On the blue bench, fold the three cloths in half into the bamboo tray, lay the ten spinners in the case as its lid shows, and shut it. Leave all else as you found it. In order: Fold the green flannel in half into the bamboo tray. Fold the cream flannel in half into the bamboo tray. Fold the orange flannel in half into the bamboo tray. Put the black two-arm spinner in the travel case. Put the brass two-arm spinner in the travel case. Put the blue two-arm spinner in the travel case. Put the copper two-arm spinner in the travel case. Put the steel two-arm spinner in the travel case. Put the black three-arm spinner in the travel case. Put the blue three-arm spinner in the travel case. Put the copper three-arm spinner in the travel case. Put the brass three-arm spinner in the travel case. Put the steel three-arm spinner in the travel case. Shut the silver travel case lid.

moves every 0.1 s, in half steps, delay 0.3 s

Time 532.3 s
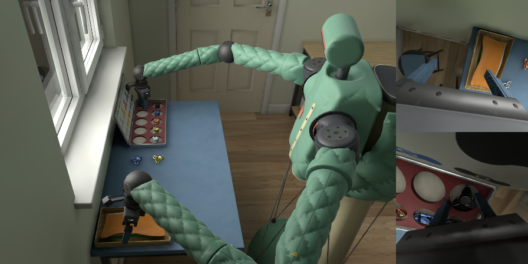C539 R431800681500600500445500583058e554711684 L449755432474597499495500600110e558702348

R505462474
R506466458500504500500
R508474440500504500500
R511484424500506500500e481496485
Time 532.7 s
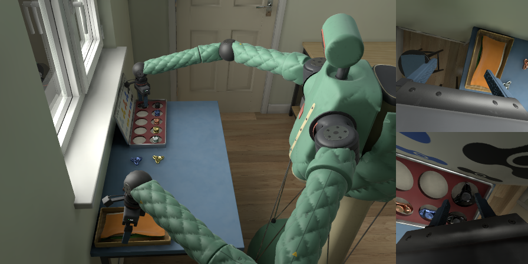C539 R431793679500600500445500584058e555707686 L449755432474597499495500600110e558702348

R515490415500508500503e483498485
R517494411500508500500e477504481
R517498409500508500504e477508479
R515498407498508500500e473510475
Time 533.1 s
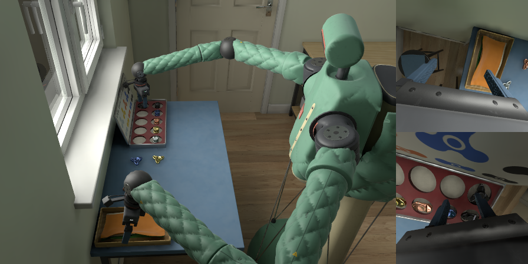C539 R432789667500600500448500585058e555705686 L449755432474597499495500600110e558702348

R515498407498508500500e473512473
R515498407500508500500e469510469
R517500407500508500500e469510469
R513498409498508500503e469514467
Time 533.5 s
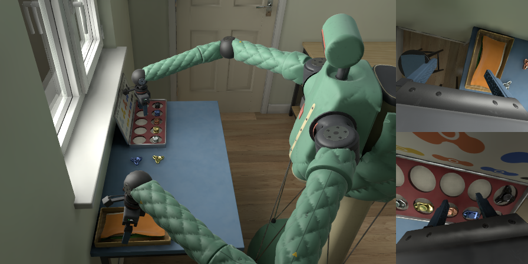C539 R435789645500600500454500589062e553705684 L449755432474597499495500600110e558701348

R509498410498508500500e467512463
R504498406500506500500e460510455
R500498406500506500500e456514450
R499498408500508500500e454514446
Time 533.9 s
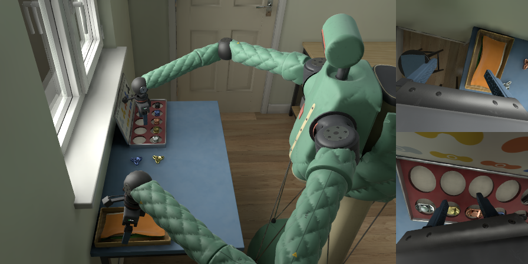C539 R438789625500600500460500592065e548706680 L449755432474597499495500600110e558701348

R499500408500508500500e454512444
R496498406498508500500e456514442
R497498410498508500500e456514440
R497498408500508500500e456512436
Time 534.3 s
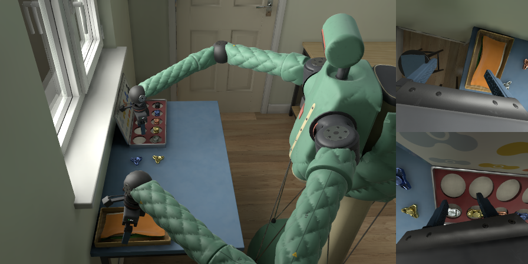C539 R437789604500600501465499594065e540707671 L449755432474597499495500600110e558702348

R499500412500508500500e458516436
R499500414500506500500e459518433
R499504424500506502500e466518439
R500506434e470516445
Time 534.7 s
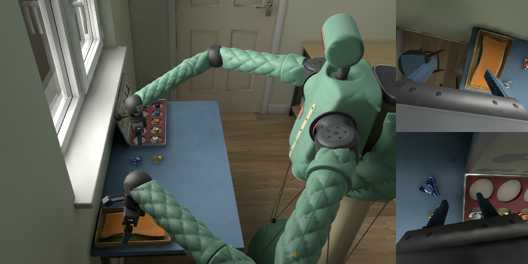C539 R436789584500600501471500596065e533708660 L449755432474597499495500600110e558702348

R502508452498504500500e474514453
R503506470e483514465
R503504484
R504502494
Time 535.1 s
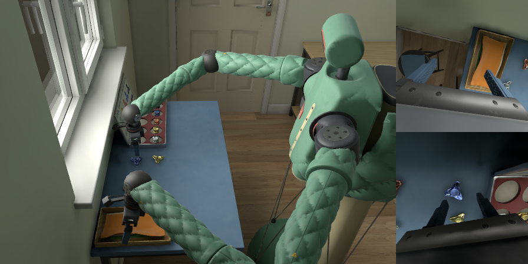C539 R435791569500600501474499597065e528710652 L449755432474597499495500600110e558702348

hold
hold
R502504500500502500500
R502512500
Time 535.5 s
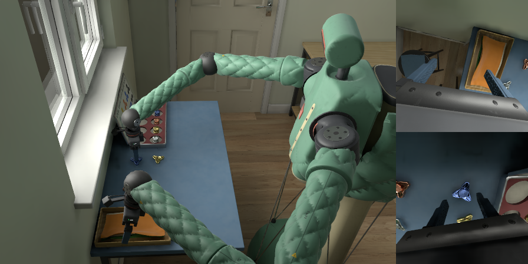C539 R435792565500600500475500597065e527710650 L449755432474597499495500600110e558701348

R504524500500504500500
R504532500500504502500
R504534500
R502532500
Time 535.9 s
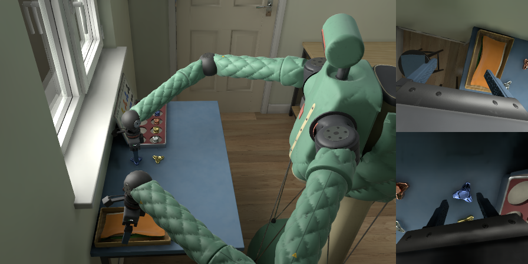C539 R436796565500600500477500597065e527712649 L449755432474597499495500600110e558701348

R502522502
R502512502
hold
hold
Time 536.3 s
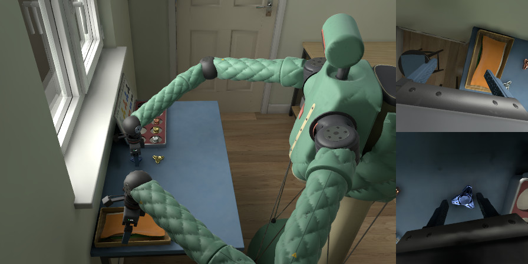C539 R436803565500600500478500597065e527716648 L449755432474597499495500600110e558701348

hold
R502498500500502500491
hold
R502498502500500500500
R502496502
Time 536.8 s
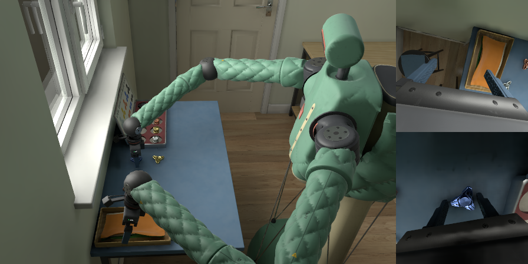C539 R436804565500600500478500597065e527717648 L449755432474597499495500600110e558701348

R504496502500500500491
hold
hold
hold
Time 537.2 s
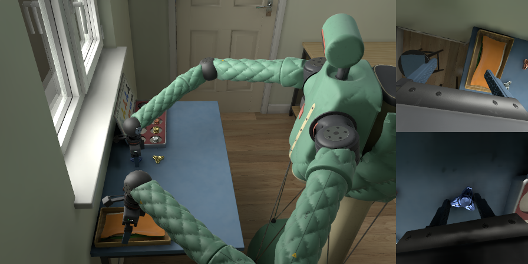C539 R436804565500600500478500598051e527717648 L449755432474597499495500600110e558701348

R502496500500500500490
hold
R502496502500500500490
hold
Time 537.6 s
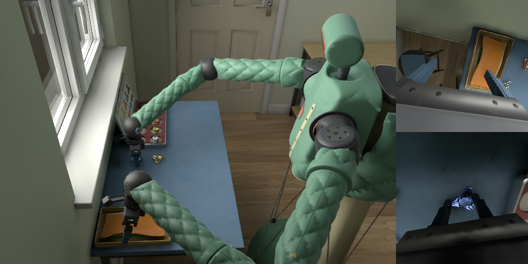C539 R436804565500600500478500598051e527717648 L449755432474597499495500600110e558701348

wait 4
R502492500
R502484500
R502474502e492492488
R502466504e492484492
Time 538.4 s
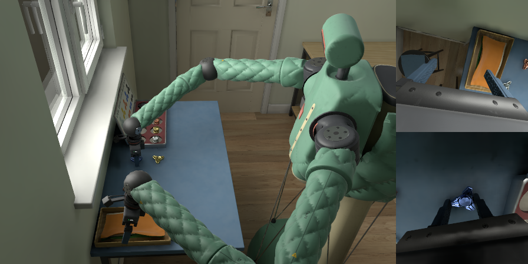C539 R436803565500600501478499598051e527717648 L449755432474597499495500600110e558701348

R500456510
R501452520500498500500
R501456534
R502462548500496500500
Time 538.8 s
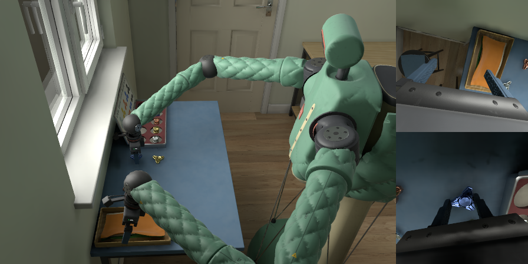C539 R436797565500600501478499598051e527713650 L449755432474597499495500600110e558702348

R504472562500494500500
R505480576500492500500e521494533
R507490584498490500500e523494537
R507494590500490500500
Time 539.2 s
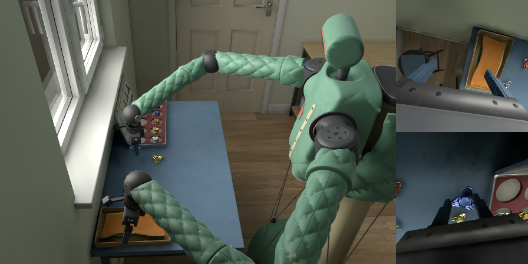C539 R436789575500600501475499597051e531709657 L449755432474597499495500600110e558702348

R509498592500492500500
R509496592500490500500
R509498592500490500500e525500531
R506496596500490500500e527498531
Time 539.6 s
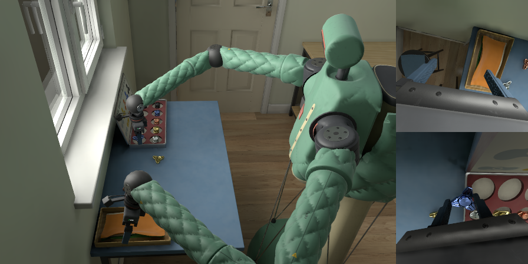C539 R437789594500600500469500595051e538707668 L449755432474597499495500600110e558702348

R501496592500490500500e521500523
R498498594500490500500e521504521
R493498590500490500500e510504512
R489498592500490500500e510506510
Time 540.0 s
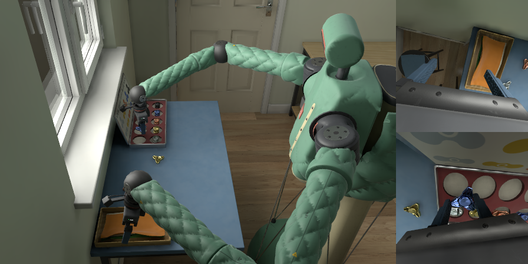C539 R438789614500600500461500592051e546706677 L449755432474597499495500600110e558701348

R487498589500488502500e506506506
R485498593502488502500e506508504
R485498591500490500500e500508498
R487500589500490500500e498508496
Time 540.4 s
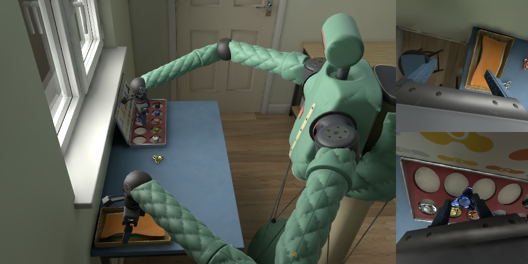C539 R436789633500600500454500589051e551705682 L449755432474597499495500600110e558702348

R491504578500492500500e498512494
R493508568502494500500e490514488
R496514552502496500500e489516486
R499514538500496502500e490514488
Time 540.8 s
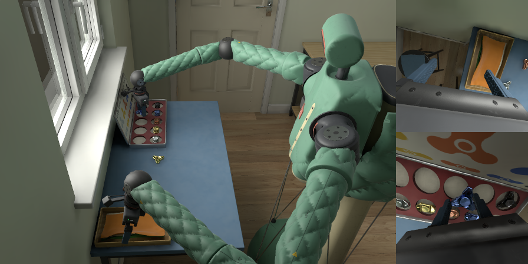C539 R433789649500600499448500585051e553705684 L449755432474597499495500600110e558702348

R501510524
R501504516
hold
hold
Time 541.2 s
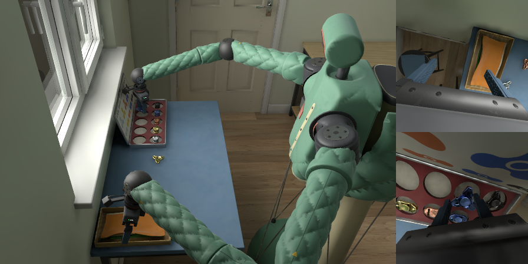C539 R432793660500600500445500584051e554707685 L449755432474597499495500600110e558701348

hold
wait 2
R502502502
R502506502
R504510502500500498500
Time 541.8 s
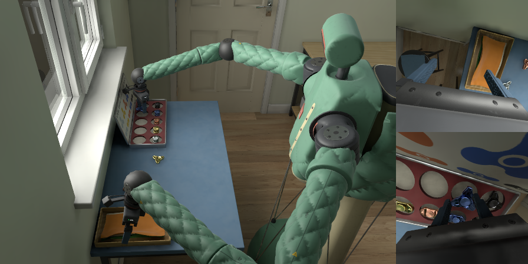C539 R432793661500600500445500584051e554707685 L449755432474597499495500600110e558701348

R504508502
R502510502
R502508502
R502508502
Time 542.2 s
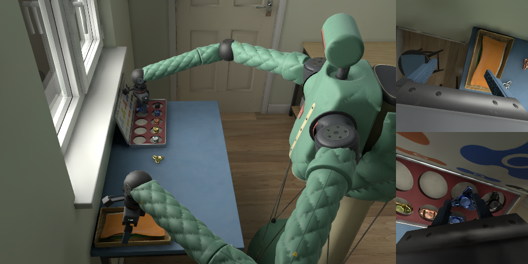C539 R432795661500600500445500584051e553708684 L449755432474597499495500600110e558701348

R502508502
R504510502
R504508502
R502506502
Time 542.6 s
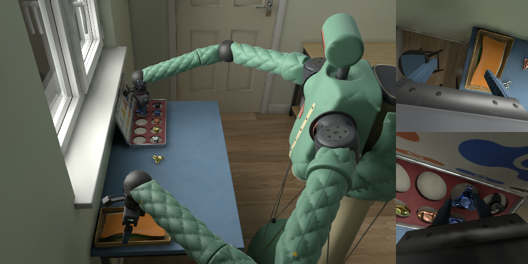C539 R432798661501600500445500584051e553710683 L449755432474597499495500600110e558701348

hold
hold
R502498500500500500510
R502498500500500500507
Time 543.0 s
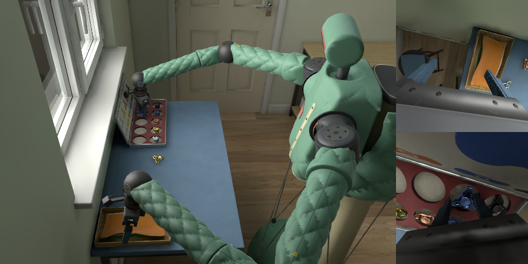C539 R432800661501600500445500584051e553711683 L449755432474597499495500600110e558701348

hold
hold
hold
hold
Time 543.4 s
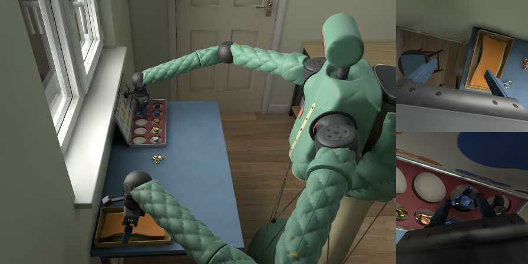C539 R432800661501600500445501584058e553711683 L449755432474597499495500600110e558701348

R502494502
R502488502
R502476500
R504468496
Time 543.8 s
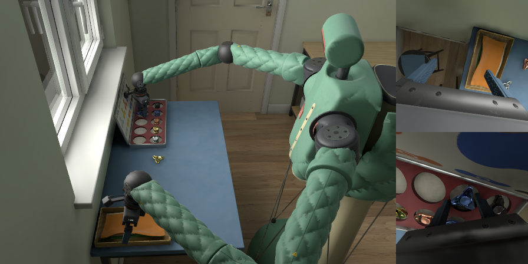C539 R432800661501600500445501584058e553711683 L449755432474597499495500600110e558701348

R504462488
R503462476500502500500e488488488
R504468456e483486485
R506474440500504500500
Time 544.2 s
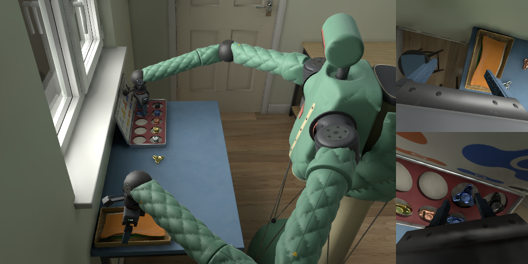C539 R432794660500600500445500584058e554708684 L449755432474597499495500600110e558701348

R509482424500506500500
R513492415500506500503
R515496411500504500500
R515498409498506500500e473506471
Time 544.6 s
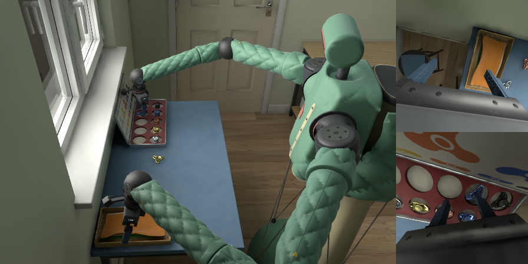C539 R433789650500600500447500585058e553705684 L449755432474597499495500600110e558702348

R515498407498506500500e469504467
R513496407500506500500e467508463
R513498409500506500500e469512463
R513498409500506500500e464510459
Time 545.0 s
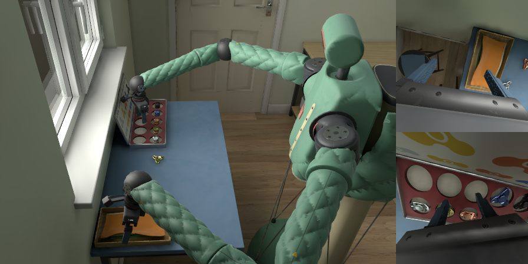C539 R435789627500600500451500587061e548705680 L449755432474597499495500600110e558702348

R515498407500506500503e464510457
R513496407498506500500e464512455
R511498410498506500500e462514451
R505498408500504500500e458514444
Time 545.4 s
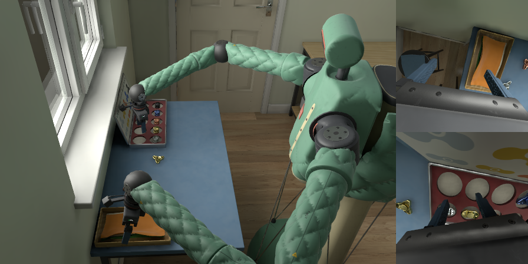C539 R438789607500600501456499590061e543706674 L449755432474597499495500600110e558702348

R499498410500504500500e456514438
R494496406500506500500e455512434
R495498408500506500500e455514430
R492498406500506500500e457514428
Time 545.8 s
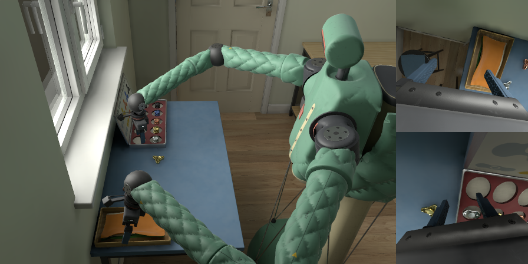C539 R438789587500600500459500591064e536707665 L449755432474597499495500600110e558702348

R491496408500506502500e457514424
R493498410500506502500e461518423
R493498410498506500500e463516421
R493500408498506500500e463514417
